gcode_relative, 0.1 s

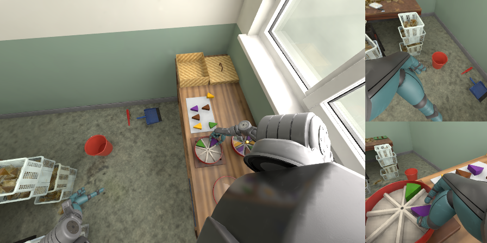R 141 -380 57, 6 58 -81, 99 -11 0, 22, tips 15 21 124, 15 73 126, 6 43 74, -10 40 66. L 537 195 230, 9 -58 -81, -81 -52 29, 96, tips 15 12 123, 21 -106 124, 4 -106 125, -13 -107 122. Base. Camera 192 -52 910, 22 -37 -90, -86 -52 0

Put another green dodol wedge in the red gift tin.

T1 G91 G1 X1.6 Y-4.3 Z8.8 A0.0 B0.0 C-1.9 S27.2
